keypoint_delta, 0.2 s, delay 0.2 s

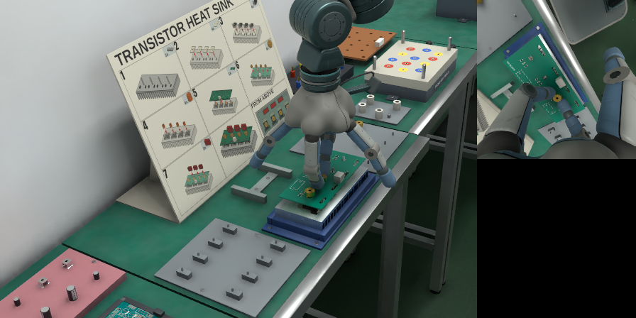R 96 584 912, 0 100 0, -35 0 -94, 13, tips 0 -16 158, 111 0 148, 0 16 158, -111 0 148. Camera 659, -3 51 86, 100 6 0

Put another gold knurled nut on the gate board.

R502491499500500505500500496t500500500i503500498m500502500r497500498
